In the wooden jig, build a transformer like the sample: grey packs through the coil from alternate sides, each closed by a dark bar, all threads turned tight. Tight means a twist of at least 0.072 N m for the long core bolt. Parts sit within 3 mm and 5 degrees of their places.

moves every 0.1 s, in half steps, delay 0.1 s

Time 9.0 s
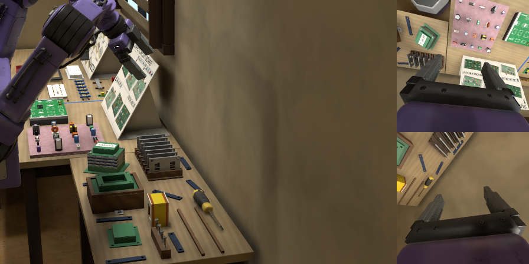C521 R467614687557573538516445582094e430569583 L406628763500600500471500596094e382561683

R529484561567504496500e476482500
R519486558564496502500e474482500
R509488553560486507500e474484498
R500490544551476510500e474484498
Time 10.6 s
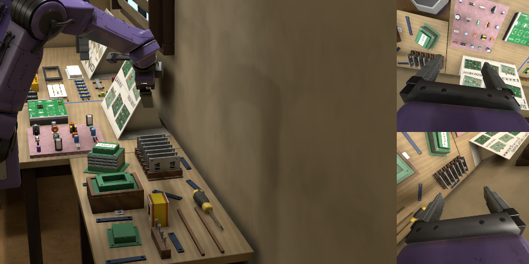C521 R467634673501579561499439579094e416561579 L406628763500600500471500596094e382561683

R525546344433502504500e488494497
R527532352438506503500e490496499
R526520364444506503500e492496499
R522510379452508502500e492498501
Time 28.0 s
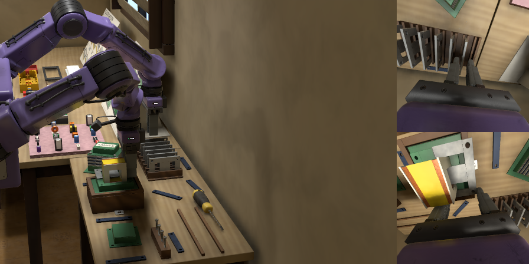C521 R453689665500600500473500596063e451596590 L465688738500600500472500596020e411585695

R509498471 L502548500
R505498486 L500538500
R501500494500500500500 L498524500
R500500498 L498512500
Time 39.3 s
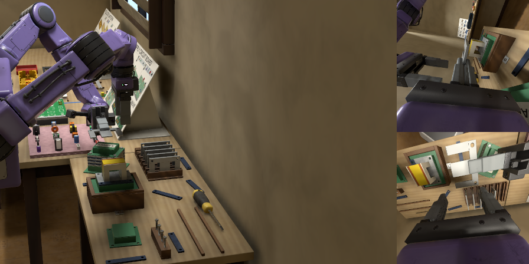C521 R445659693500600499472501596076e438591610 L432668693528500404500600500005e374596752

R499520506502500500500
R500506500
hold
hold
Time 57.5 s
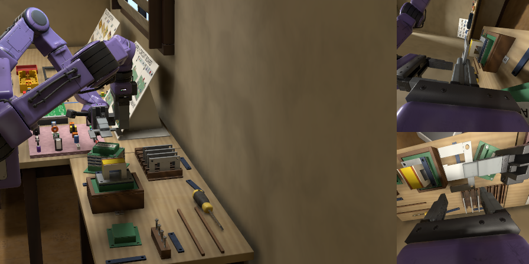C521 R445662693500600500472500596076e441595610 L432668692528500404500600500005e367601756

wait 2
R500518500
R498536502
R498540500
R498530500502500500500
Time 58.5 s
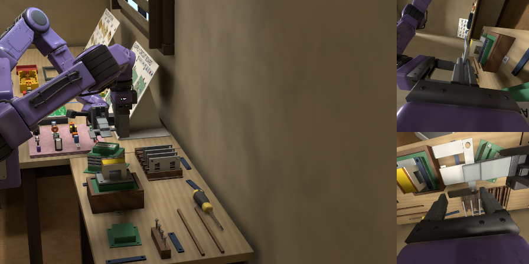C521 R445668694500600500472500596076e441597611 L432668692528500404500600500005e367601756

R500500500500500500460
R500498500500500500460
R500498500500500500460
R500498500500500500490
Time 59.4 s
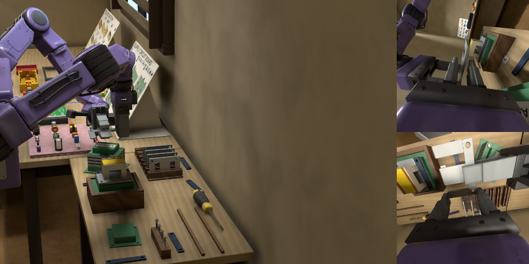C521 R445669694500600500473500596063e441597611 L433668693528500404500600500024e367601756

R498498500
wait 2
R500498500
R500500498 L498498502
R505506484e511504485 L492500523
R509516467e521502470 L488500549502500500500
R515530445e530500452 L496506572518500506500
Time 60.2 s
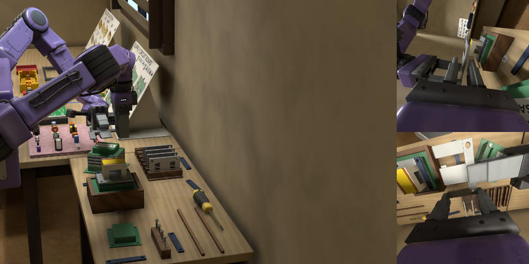C521 R446670691500600501473500596063e443598609 L431668696528501404500600501024e365601756

R520542429e533500443 L511510579535500509500
R520554425e533506443 L538516568559500515500
R520562431e530514450 L564520552573500520496
R515558447e523518466 L581520541582500523500
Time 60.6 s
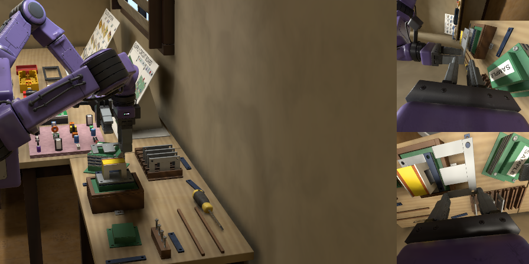C521 R449679680500600501473500596063e449598599 L436671709527530409492595529020e369589750

R509546465 L585522535586500523500
R504526482 L585522533586500523500
R501510492 L585522533586500523500
L585524533586500523500e602460340
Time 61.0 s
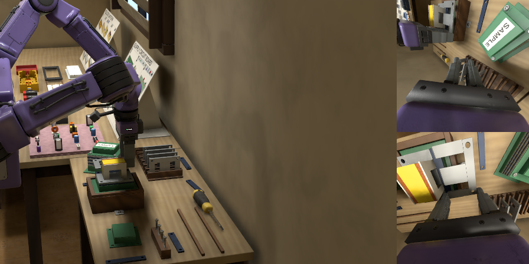C521 R450685675500600500473500596063e451600596 L451675715518574436479567571020e384576729

L585524533586500523500e603484330
L584528531586500523500
L576532529582500521500
L556540521565500516500
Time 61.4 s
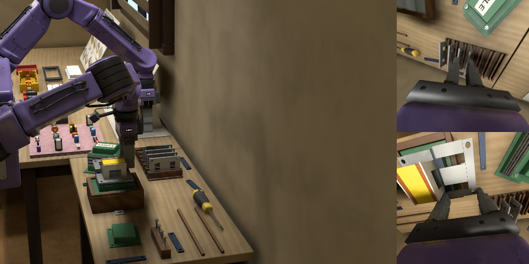C521 R450685675500600500473500596063e451600596 L465679721504598481473520594020e402576701

L533544511543500510500
L514534505
L502520502510500501500
hold
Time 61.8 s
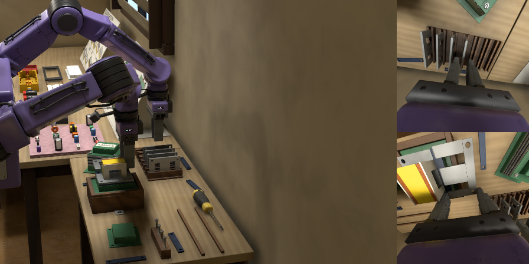C521 R450685675500600500473500596063e451600596 L469685723500600499472501596020e409582692

hold
hold
R500504498498498500500
R501510494498498502500
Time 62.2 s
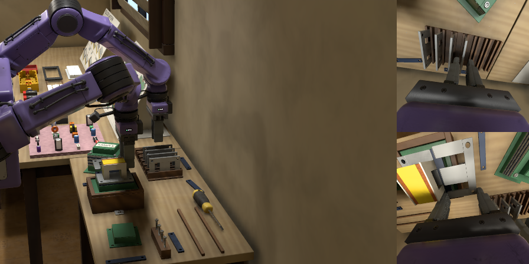C521 R450685675500600500472500596063e451600596 L469686723500600500472500596020e409582691

R503510488
R506504480
R509500471
R509498461e509496463 L500502500e499500510
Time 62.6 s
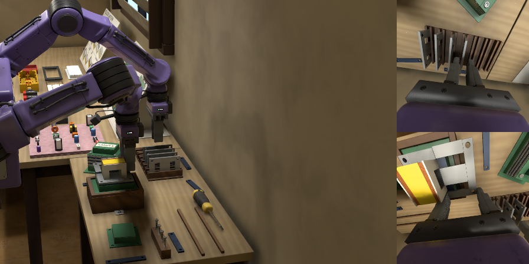C521 R451687672500600500472500596063e451600594 L469686723500600500472500596020e409582691

R512498453e512496453 L500518500e502504518
R512498449 L498536500e508512525
R512500459 L498546498e514518519
R509500471 L500546498e515522513
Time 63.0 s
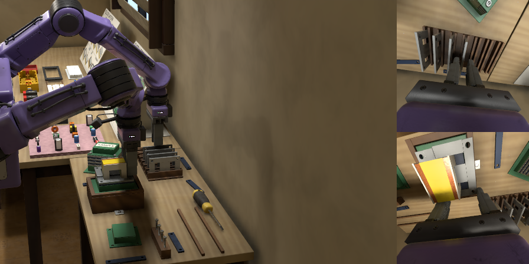C521 R454687664500600500472500596063e453600586 L469690723500600500472500596020e410583695

L500536498
L500524500
hold
hold
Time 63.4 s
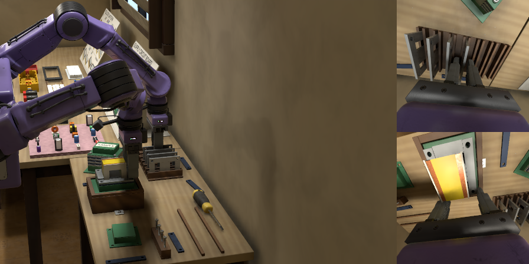C521 R454687662500600499472500596063e454599585 L469696723500600500472500596020e411586696

L500500500
R500500498500500500510 L500500500500500500480
R500500498500500500509
hold
hold
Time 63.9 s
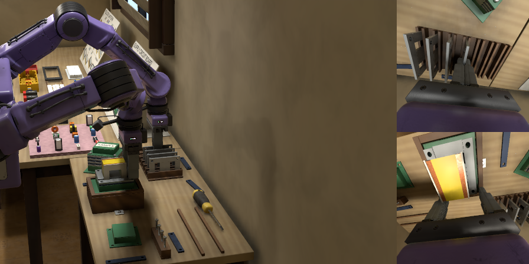C521 R454687662500600500472500596072e454599584 L469696723500600500472500596005e411586696

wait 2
R504472502 L500482500
R516446505500506500500 L500462500
R549440510500536500500e488474501 L500440500
R585456513500568500474e491486515 L496428498498500500500
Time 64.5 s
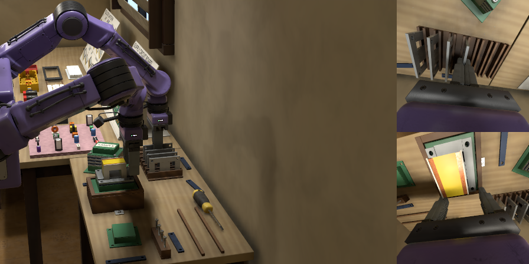C521 R456681662500600500474500597072e452596584 L469692723500600500472500596005e409583695

R615486516500594500500e495504532 L489426487476500494500
R631512519500606498500e498520546 L480432474453500488500
R633532519500610498500e501536556 L461444461433500482500
R631542521500610498500e502554566 L444454449423500479500
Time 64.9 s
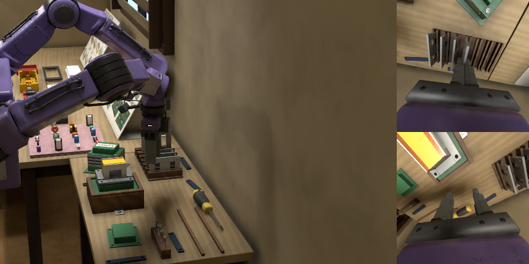C521 R476679665499600500529501596046e452599591 L467680720505599484472517595004e400575705

R627554519500610498500e500572574 L433466440420500479500
R617564516500606496500e497588580 L431472436420500477500
R587568512500582496500e495586562 L429478436420502477500
R551564508500554496500 L429480440420502477500
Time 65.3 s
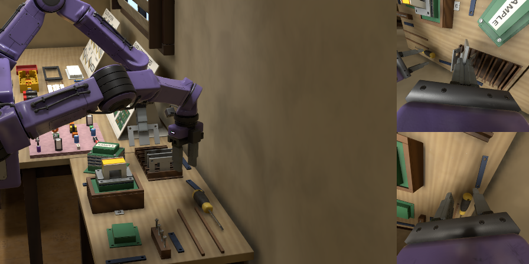C521 R497689669499600499582501558046e451613604 L456674710517579442478561576005e384575729

R522546504500528496500 L425482441418500479500
L425482443420500479500
L424482445420500477500
L428480450424500477500e439612581
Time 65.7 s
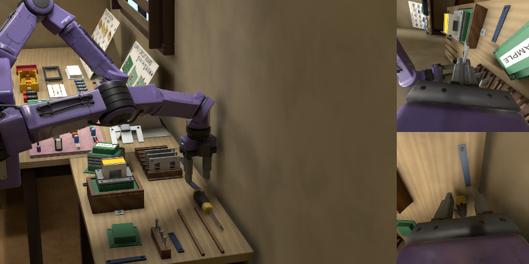C521 R501696670500600499591500542046e451618607 L443671700525541412489591539005e370591750

L439480461435500482500e455594556
L454482472451500486500
L473488484471500491500
L487494493
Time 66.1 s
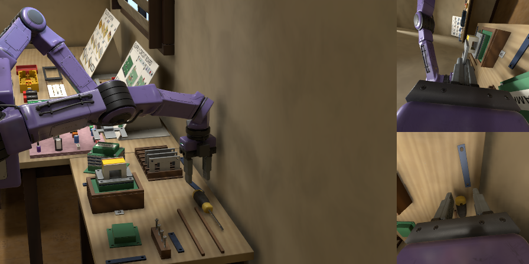C521 R502696670500600500590500543046e451618607 L433668693528504404499600503005e363604758

hold
hold
hold
R500522500500498502508
R500544500
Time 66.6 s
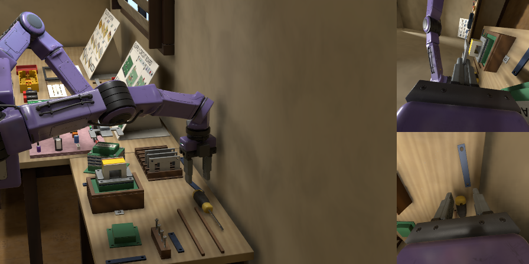C521 R502696670500600500590500543046e451619607 L433668693528500404500600500005e363605758

R498556498500498500500
R500550498
R500538500
R500524500
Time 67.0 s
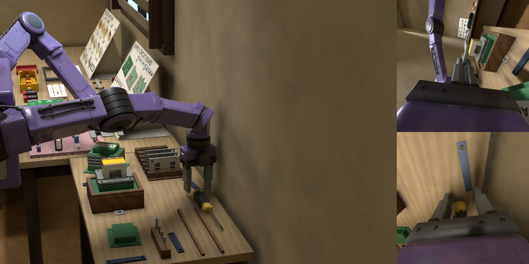C521 R502705670500600499590500544054e450624609 L433668693528500404500600500005e363605758

R500512500
R500504500
hold
hold
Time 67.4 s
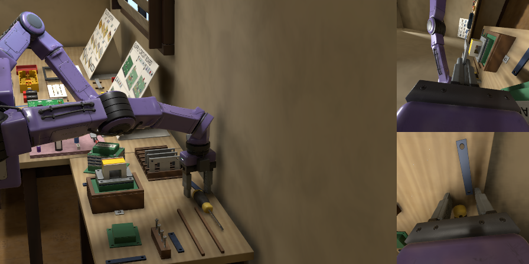C521 R502707670500600500590500544054e450625609 L433668693528500404500600500005e363605758

R500500500500500500460
R500500500500500500460
R498500500500498500463
hold
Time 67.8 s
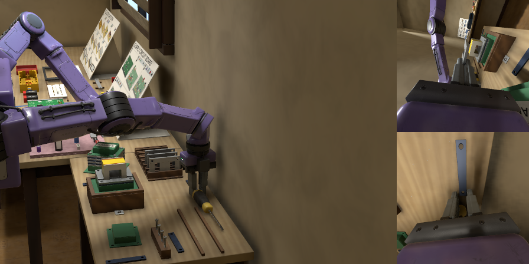C521 R502707670500600500590500544015e450625609 L433668693528500404500600500005e363605758

hold
hold
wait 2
R488476495500492500500
R475452490500482500500
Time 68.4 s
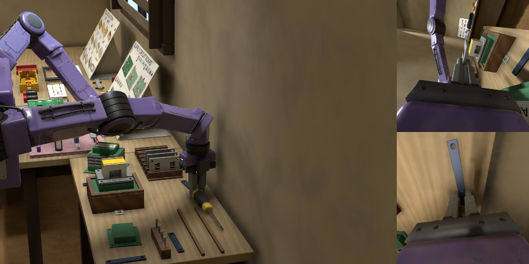C521 R501707670500600500590500545015e450624608 L433668693528500404500600500005e363605758

R452424480502462500500e517404441
R428410470500446502500e510392425
R413400462500434502500e505392416
R407396458500430502500e495400415
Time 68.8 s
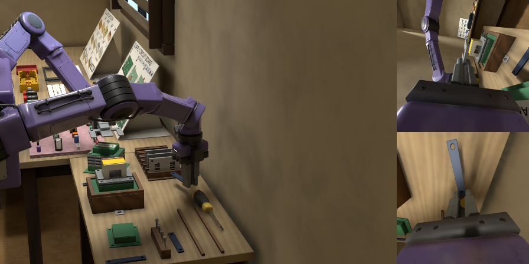C521 R493695666501600500576499565015e453606597 L433668693528500404500600500005e363605758

R407398456500430502500e489414415
R408400454498430502500e483426416
R408402452498428504500e481436418
R406410450498428504500e479448420
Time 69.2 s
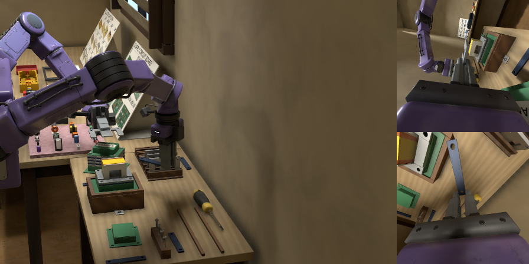C521 R477677658501600501543499590015e450591581 L433668693528500404500600500005e363605758

R406438450498428502500e484466424
R412478452498430502500e494488435
R446538471498430502500e515524465
R485584493498434502500e532556497
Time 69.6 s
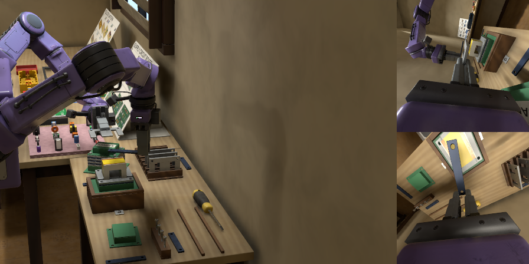C521 R463667651501600500506500600015e448587572 L432668693528500404500600500005e363605758

R505598512500450502500
R506582523500470502500
R500548518502486500500
hold
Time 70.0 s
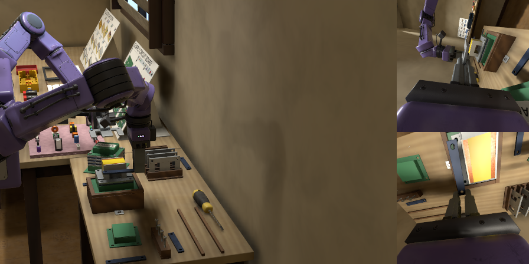C521 R461683652499600499473500596015e454597575 L433668693528500404500600500005e363605758

hold
R500500498500500500500
hold
hold
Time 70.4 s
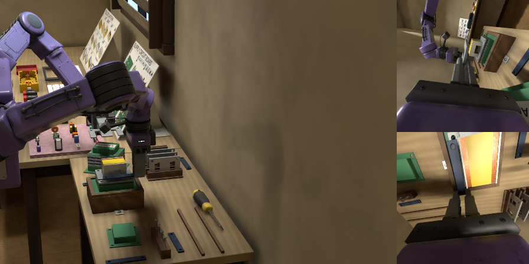C521 R461685652500600500472500596015e454598575 L433668693528500404500600500005e363605758

hold
R498498500
hold
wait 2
R498504504
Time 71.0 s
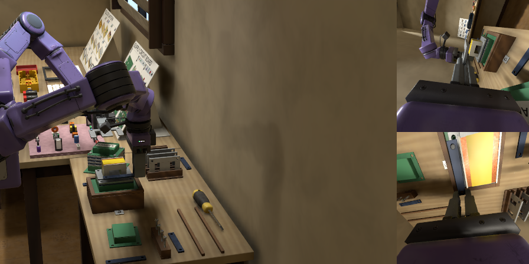C521 R461684652500600500472500596015e454598575 L433668693528500404500600500005e363605758

R497510508
hold
R500506504
R500502500
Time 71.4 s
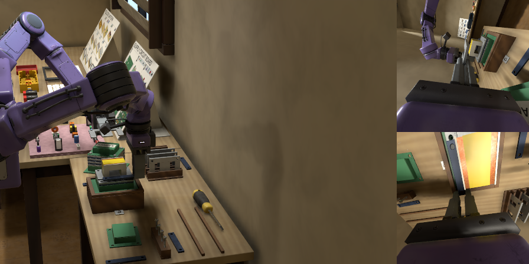C521 R461686653500600500472500596015e454598576 L433668693528500404500600500005e363605758

R500502500500500500511
hold
hold
hold
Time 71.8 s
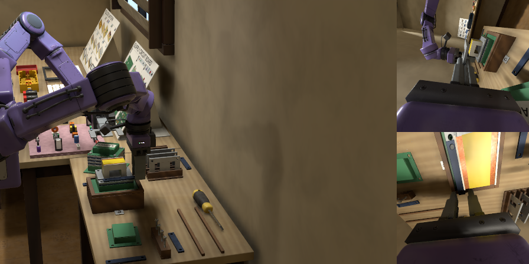C521 R461686653500600500472500596026e454598576 L433668693528500404500600500005e363605758

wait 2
R511502511500500500540
R520508526500500500540
R514516543500500500534e507524541
R498522550e504524547 L500500500
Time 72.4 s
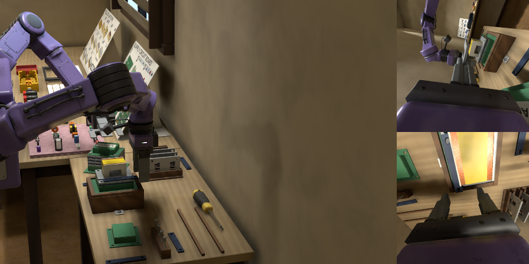C521 R463687657500600500472500596068e455600580 L433668693528500404500600500005e363605758

R481518534
R473508514
R474500498
R478498494
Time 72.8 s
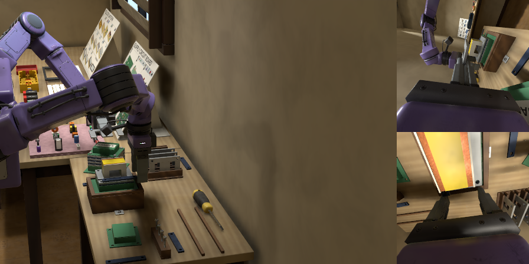C521 R459690661500600500472500596068e454601584 L433668693528500404500600500005e363605758

R488500495
hold
hold
hold
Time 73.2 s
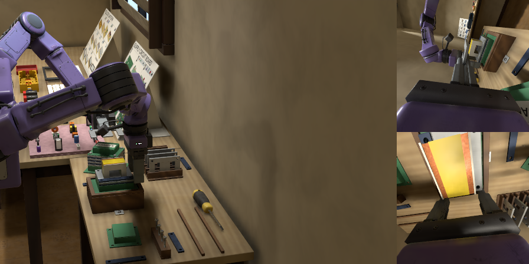C521 R458690661500600500472500596068e454601584 L433668693528500404500600500005e363605758

R502472500
R506442504500500500508e493478491
R507406515e485464493
R500388526e480458504
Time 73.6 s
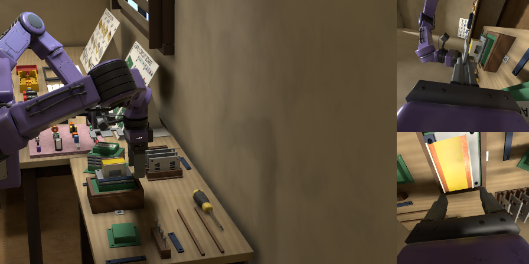C521 R459681661500600500472500596076e453597583 L433668693528500404500600500005e363605758

R488384547e472456528
R476392568e467460551
R462412591e463472575
R453430604e460484593
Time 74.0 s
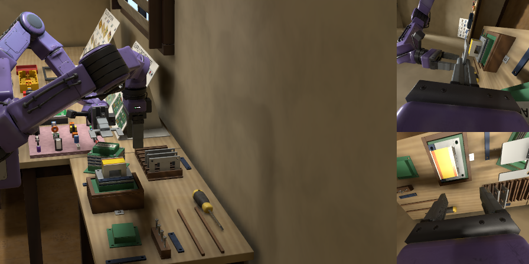C521 R455662672500600500472500596076e448590590 L433668693528500404500600500005e363605758

R446456614e457502605
R446480612e455514605
R459514585e467522579
R473534552e484524549
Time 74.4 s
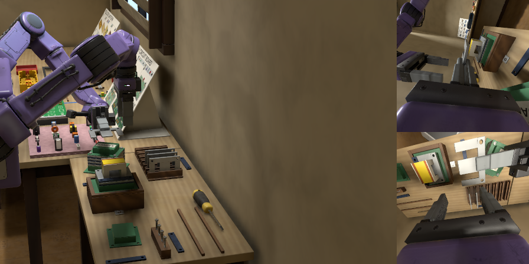C521 R446657691500600499472501596076e440592608 L432668693528500404500600500005e363605758

R490534521
hold
hold
hold
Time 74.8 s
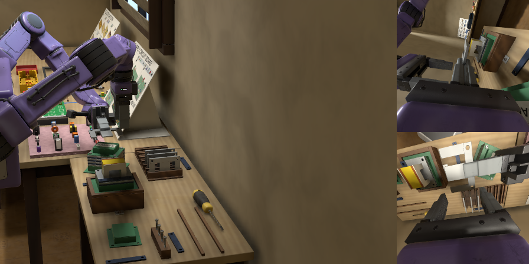C521 R445662693500600500472500596076e439594611 L433668693528500404500600500005e363605758

hold
hold
hold
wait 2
R500518502
